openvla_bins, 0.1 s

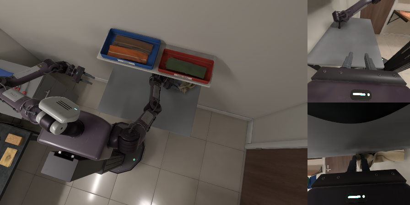R 200 -121 1348, 83 45 34, 38 -89 26, 14. L -448 -159 1200, 84 38 38, -29 92 -27, 36. Base. Camera 2041, 0 -28 -96

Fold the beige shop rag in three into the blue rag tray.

128 128 128 128 128 128 21 128 128 128 128 128 128 83 128 128 128
